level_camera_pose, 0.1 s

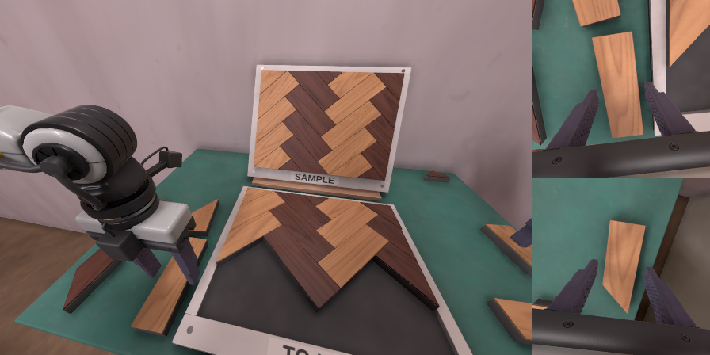R 557 315 207, 0 100 0, 100 0 -9, 69. L -172 336 157, 0 100 0, 99 0 -15, 69. Base. Camera 373, 0 60 80, 100 0 0
R639579302500600500600500491069 L457584289500600500599500485069 B500500500

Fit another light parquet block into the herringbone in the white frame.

L457585290500600500599500485069
